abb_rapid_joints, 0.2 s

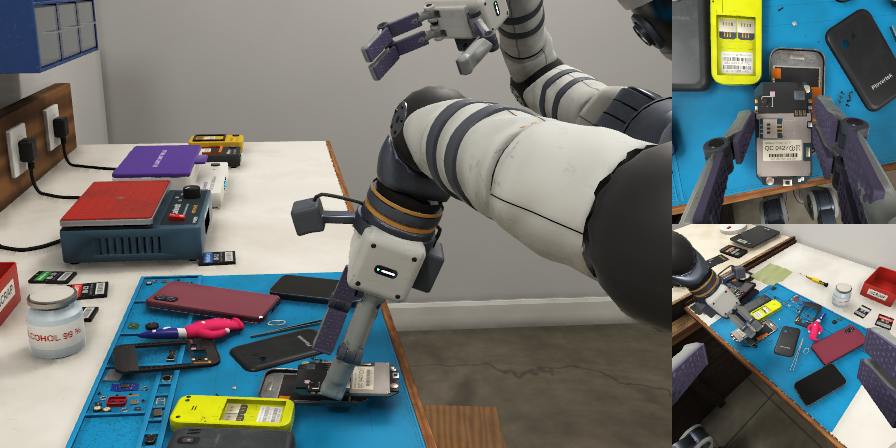R joints 153 87 111 134 119 68 20, 341 -198 280, 63 60 -50, 66 -75 -5, 120. L joints 135 32 86 114 87 77 78, 446 50 46, 31 -16 -94, -14 -98 12, 50. Torso joints 329. Camera 498 662 374, -8 -95 -31, -100 8 0
T_ROB_R: MoveAbsJ [153.4,87.4,111.2,133.9,118.8,67.7,20.1], vmax, fine, tool0;
T_ROB_R: g_MoveTo 120.0;
T_ROB_L: MoveAbsJ [134.5,31.5,86.2,114.3,86.9,77.2,77.5], vmax, fine, tool0;
T_ROB_L: g_MoveTo 50.3;
Set_torso [328.6];

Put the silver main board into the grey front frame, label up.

T_ROB_R: MoveAbsJ [153.4,87.4,111.2,133.9,118.8,67.6,20.2], vmax, fine, tool0;
T_ROB_L: MoveAbsJ [135.9,25.4,84.8,111.4,86.2,80.1,78.6], vmax, fine, tool0;
T_ROB_L: g_MoveTo 36.6;
